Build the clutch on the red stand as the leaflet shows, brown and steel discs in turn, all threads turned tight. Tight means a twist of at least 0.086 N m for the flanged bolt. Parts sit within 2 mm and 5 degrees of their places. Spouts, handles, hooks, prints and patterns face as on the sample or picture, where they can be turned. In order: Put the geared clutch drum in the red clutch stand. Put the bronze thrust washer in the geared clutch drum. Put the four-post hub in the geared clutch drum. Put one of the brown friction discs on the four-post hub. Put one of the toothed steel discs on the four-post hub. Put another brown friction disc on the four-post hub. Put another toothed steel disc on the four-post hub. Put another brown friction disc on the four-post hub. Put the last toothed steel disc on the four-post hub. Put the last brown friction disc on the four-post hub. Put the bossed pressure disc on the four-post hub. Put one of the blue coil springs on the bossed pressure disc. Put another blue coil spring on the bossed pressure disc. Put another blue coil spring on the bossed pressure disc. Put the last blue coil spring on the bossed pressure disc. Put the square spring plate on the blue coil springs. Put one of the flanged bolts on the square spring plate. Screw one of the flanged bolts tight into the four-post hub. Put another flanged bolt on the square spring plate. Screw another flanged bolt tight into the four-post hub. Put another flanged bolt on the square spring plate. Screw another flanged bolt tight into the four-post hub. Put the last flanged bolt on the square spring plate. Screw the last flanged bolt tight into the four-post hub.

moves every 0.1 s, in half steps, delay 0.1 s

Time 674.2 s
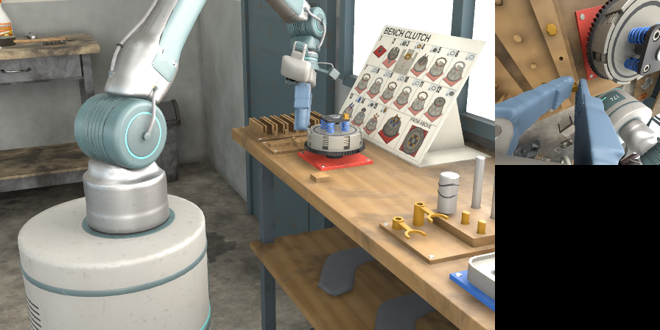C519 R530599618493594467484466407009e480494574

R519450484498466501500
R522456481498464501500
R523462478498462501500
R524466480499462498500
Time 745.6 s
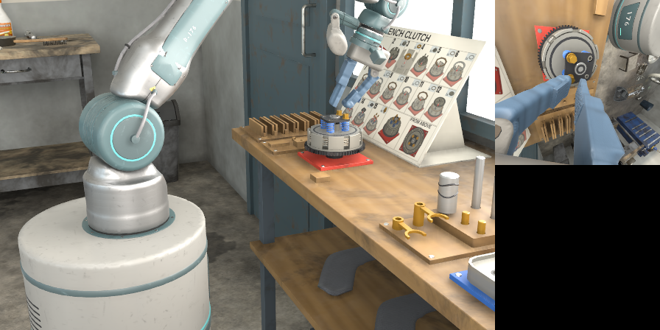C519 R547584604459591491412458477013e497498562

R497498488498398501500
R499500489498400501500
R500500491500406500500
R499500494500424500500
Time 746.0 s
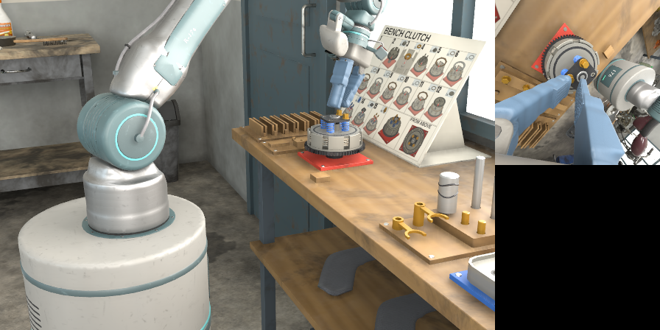C519 R547585602474590466449457425013e492498568

R500500496500446500500
R500500496499472498500
hold
hold
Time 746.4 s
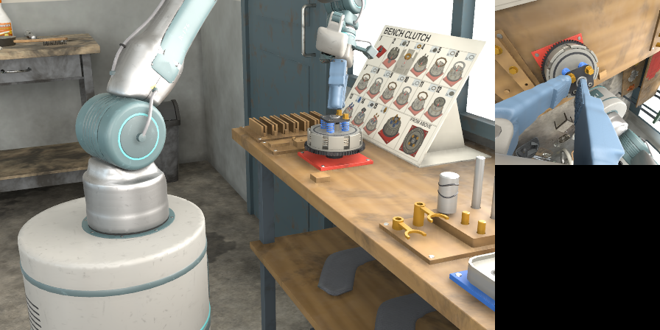C519 R547585602487590459476457413013e488495568

hold
R503500496501480502500
R504502494501462502500
R502506495500462500500
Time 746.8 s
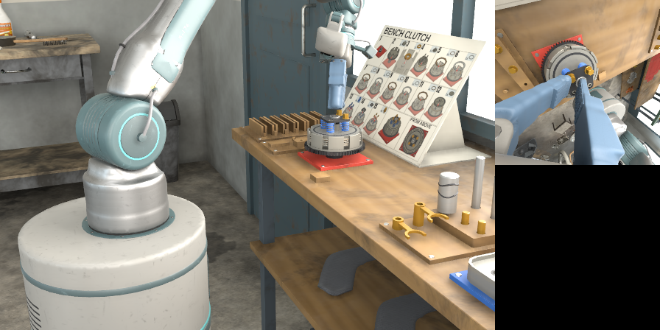C519 R548586601491590458485457411013e487495568

R500510496500472500500
R499514498
R499512498
R499508498502500499500
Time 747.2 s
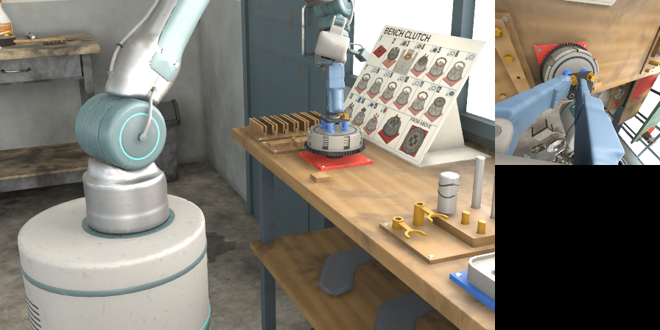C519 R548588601497590457499457410013e485494568

hold
hold
R499502498500500500487
hold
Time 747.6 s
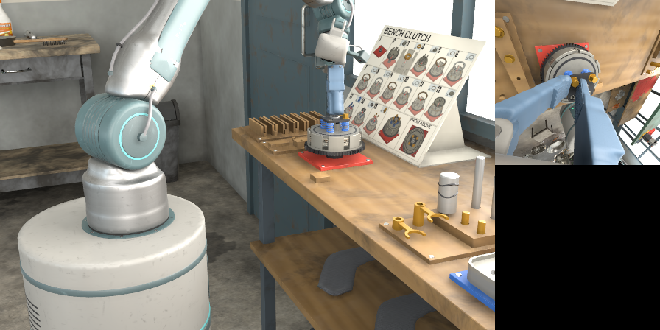C519 R548589601498591458500458409013e485494568

hold
hold
hold
hold
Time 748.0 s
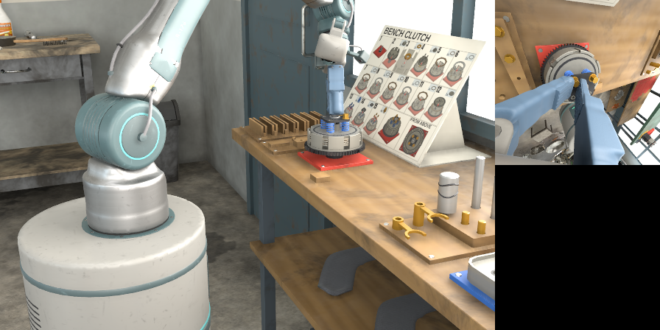C519 R548589601498590457500457410008e485494568

R496508497500524500500
R496512500500546500500
R494514501500562500500
R494514501502568499500
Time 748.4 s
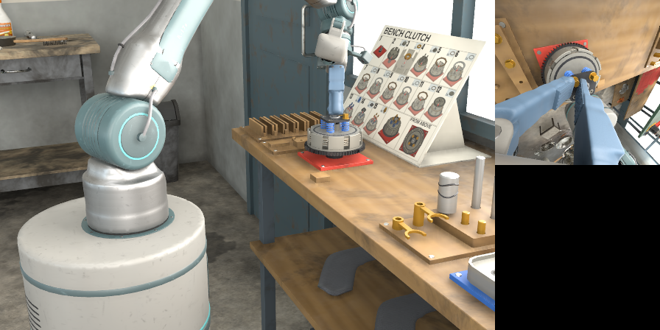C519 R547589602490590458483457412007e489497570

R494514501502564499500
R496514500503552501500
R497512499503532501500
hold
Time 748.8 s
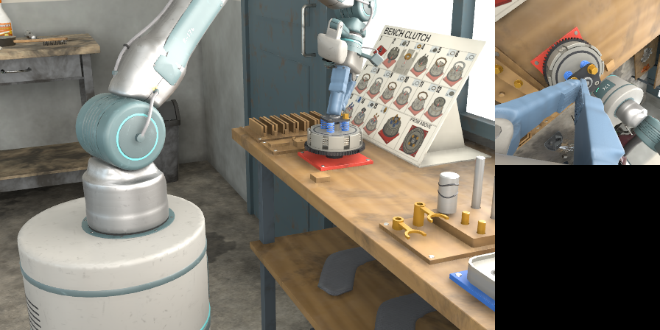C519 R547589603475590466450457425000e494499569

hold
R496508497498502501510
R496506497499502503507
R496504497
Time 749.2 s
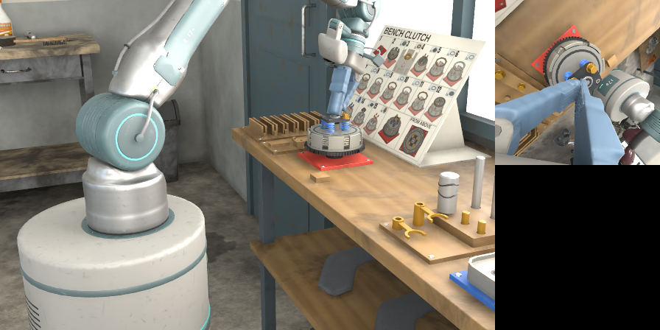C519 R547589603474590466447457427000e494500569

R496502497
R496500497500500500500
R500506500
R500496500
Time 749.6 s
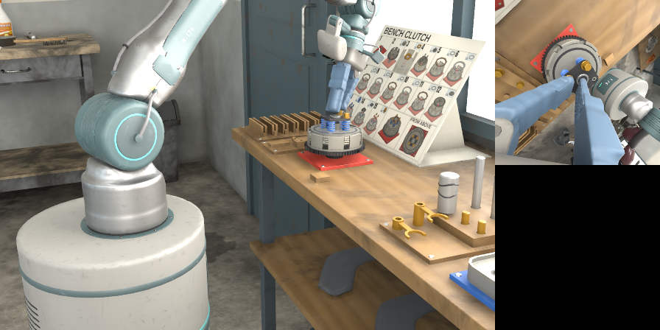C519 R546587602474590466447457426009e493499568

R499486498501496502500
R500486496500478500500
R501486493500458500500
R499492494500450500500
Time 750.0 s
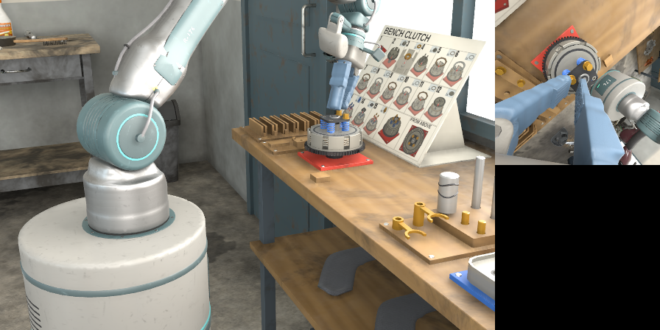C519 R547585602477590464455457421013e491497568

R500498496500458500500
R500500496499476498500
hold
R499498498500498500500
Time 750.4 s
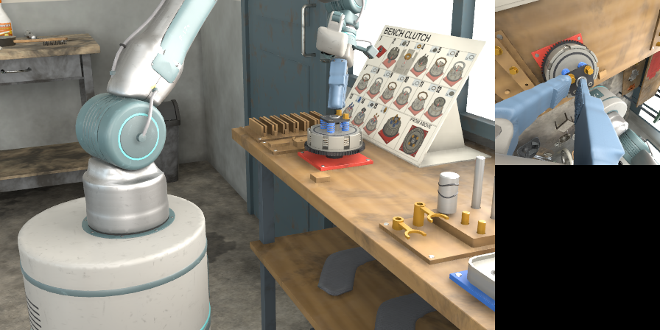C519 R547585602487590459476457413013e488496568

hold
hold
R496506497502506499500
R495516498502512499500
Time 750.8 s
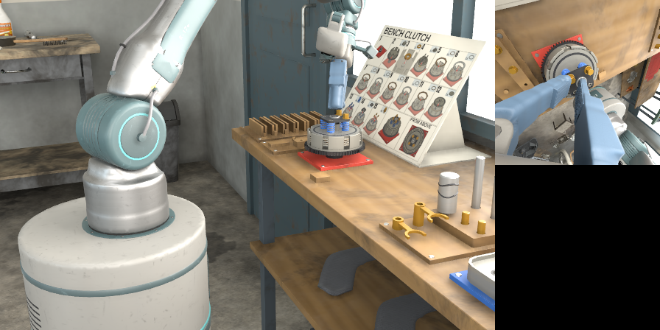C519 R547585602487590459476457413013e488496568

R497518499500510500500
R498514501
hold
hold
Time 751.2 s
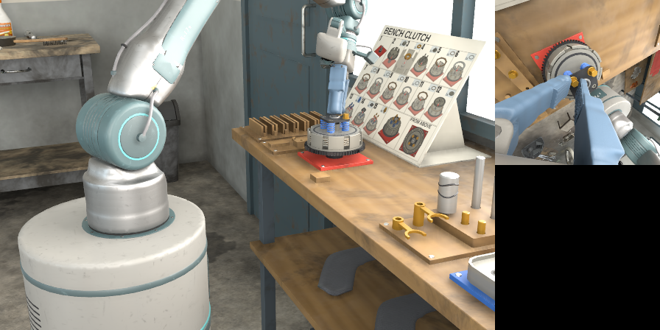C519 R547589602485590460471457414013e490497569

hold
R498500496500500500487
hold
hold
hold
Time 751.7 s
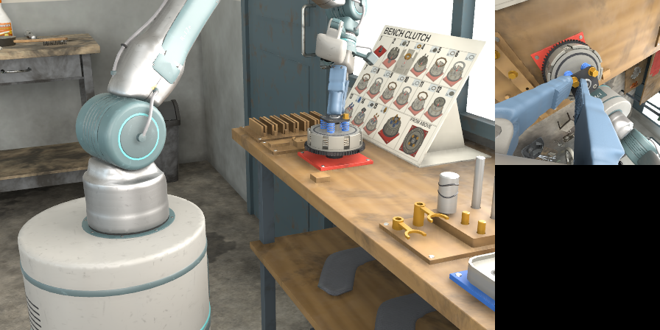C519 R547589602485590460471457414009e490497569

hold
hold
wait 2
R497506499502520499500
R496514502502540499500
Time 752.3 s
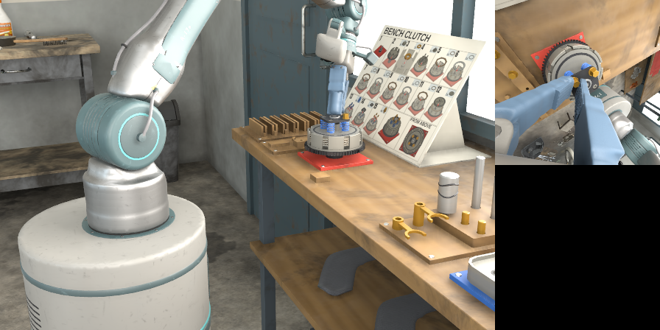C519 R547589602485590460471457415009e490497569

R495514503501554502500
R495514503501562502500
R495514503501566502500
R495514503500566500500
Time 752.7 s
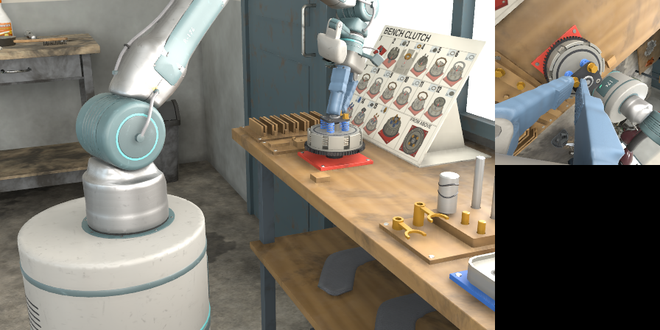C519 R547589603471590468441457431008e495500568

R496514502500558500500
R496514502501546502500
R496514500501528502500
hold
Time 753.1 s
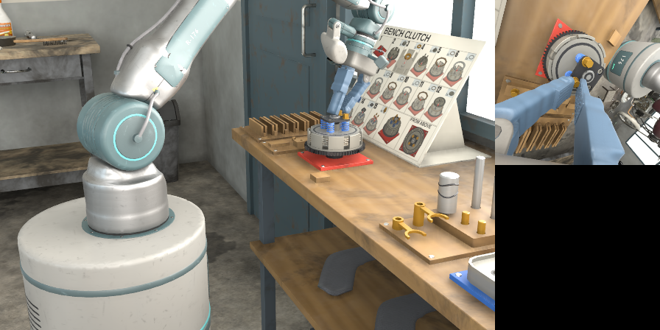C519 R547589604462590480421457456008e498501566

hold
R496514500500528500500
R496514502500554500500
R499512503502562499500
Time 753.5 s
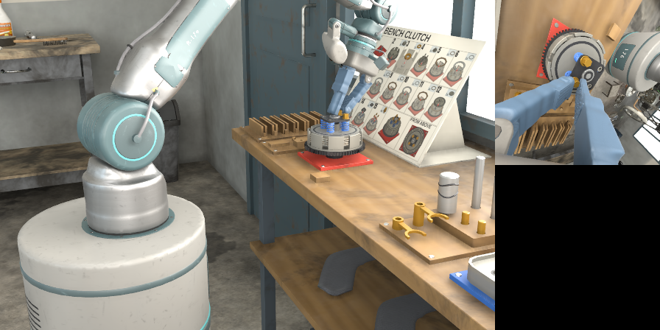C519 R547589605460590486416457467008e498500564

R498512501500556500500
R497514499500536500500
R495514498
R495514498
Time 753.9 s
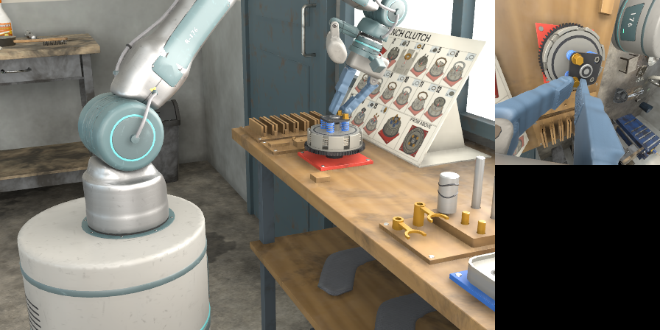C519 R548589606458591498410458493009e498498561

hold
R495512498500504500510
R495510498500504500504
R495508498
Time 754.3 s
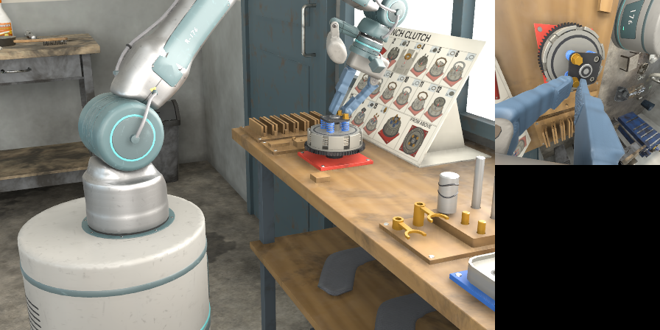C519 R547589606458591499410458495019e498498560

R497504499
R497502499
R496498497
R496494497
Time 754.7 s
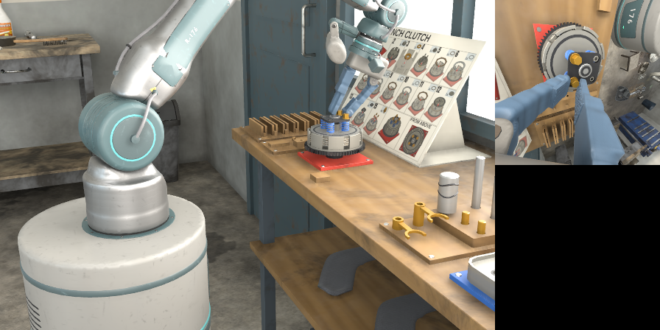C519 R547589606458591499409458495013e498498560

R496486497
R497476499
R501472506502502499500
R506476517502508499500
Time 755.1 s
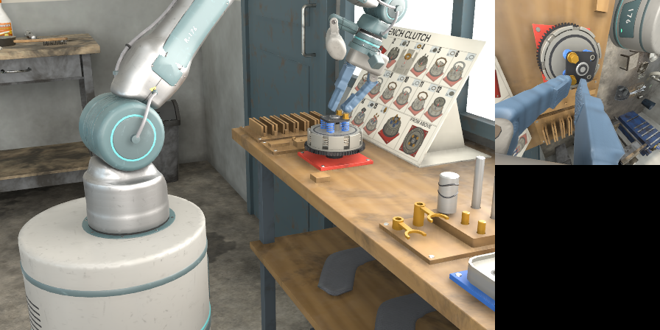C519 R547585606458591500409458496013e497497560

R515488540501520497500
R523502562500536496500
R533524584499558494500
R538546593498574492500
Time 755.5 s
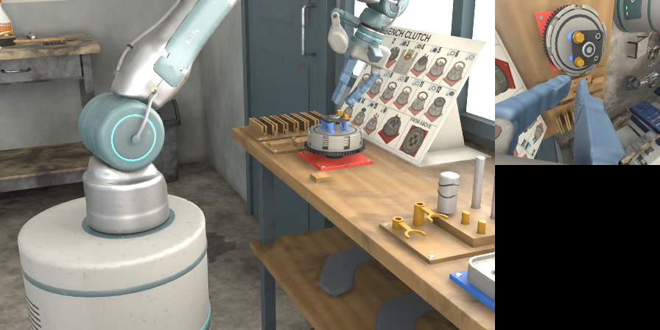C519 R552586618461592509410460518013e500501563

R534566581500576491500
R525576561500568491500
R516568534499550494500
R509550518500530496500
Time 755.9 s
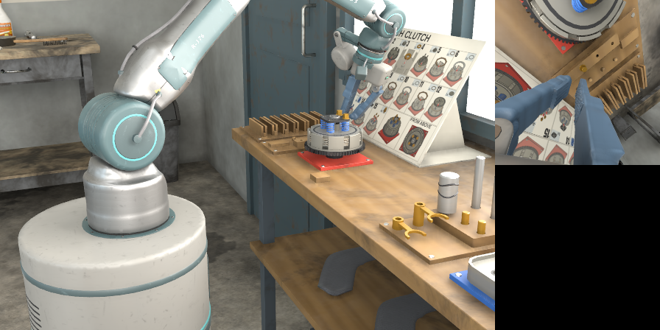C519 R558600631473594522426465558013e502505567

R503526505501514497500
hold
hold
hold
